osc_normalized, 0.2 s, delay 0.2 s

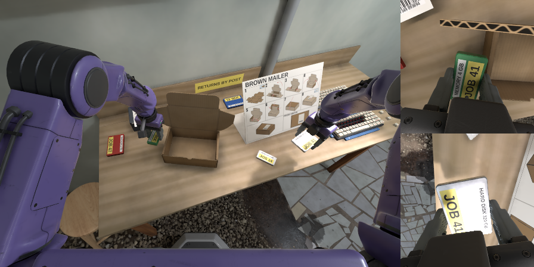R 530 -452 873, 0 0 -100, 83 56 0, 70. L 548 193 878, 0 0 -100, -22 -98 0, 43. Base. Head 0 55. Camera 122 -2 1498, 57 0 -82, 0 -100 0

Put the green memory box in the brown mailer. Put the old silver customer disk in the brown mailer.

[0.000, 0.000, 0.000, 0.000, 0.000, 0.000, -0.35, -0.006, -0.150, -0.167, 0.001, 0.000, 0.040, 0.18, 0.000, 0.000, 0.000, 0.000, 0.000]
